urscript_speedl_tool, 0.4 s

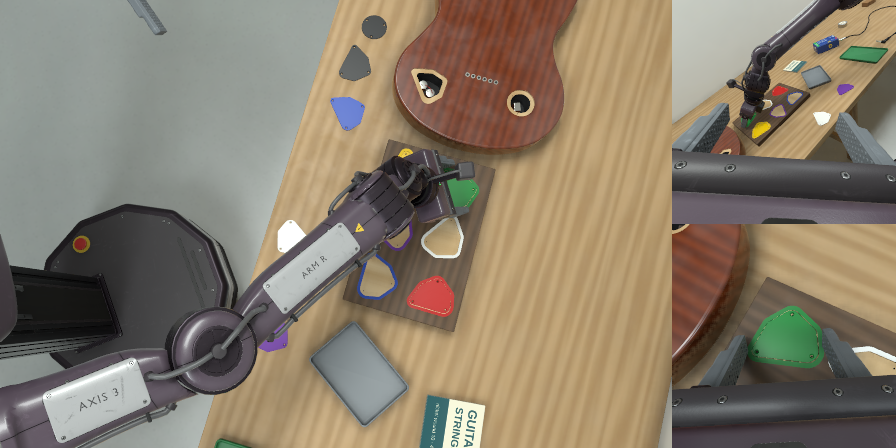R 210 959 213, 60 79 16, 26 0 -97, 77. L -186 665 396, 55 29 -78, -81 39 -43, 110. Camera 993, 0 99 15, 100 0 0

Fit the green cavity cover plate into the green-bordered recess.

speedl(in_tool([0.014, 0.001, -0.051, 0.00, 0.00, 0.00]), a=5) # right
rq_move(77) # right
speedl(in_tool([0.000, 0.000, 0.000, 0.00, 0.00, 0.00]), a=5) # left
rq_move(0) # left
